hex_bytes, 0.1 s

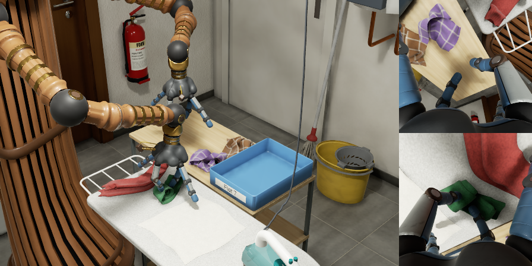R -145 1211 1642, -14 99 -9, 68 16 72, 30, tips 0 -25 179, 146 0 158, 0 25 179, -143 0 160. L -96 1086 1923, 0 100 0, -63 0 -78, 34, tips 0 27 179, 146 0 157, 0 -27 179, -146 0 158. Base. Camera 2124, -1 52 86, 100 2 0

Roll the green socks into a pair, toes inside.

8027FF7FA7517F6806D83800800800800800800800800800800800800800800800800800800D31800800800800800800800800800800800800800800800
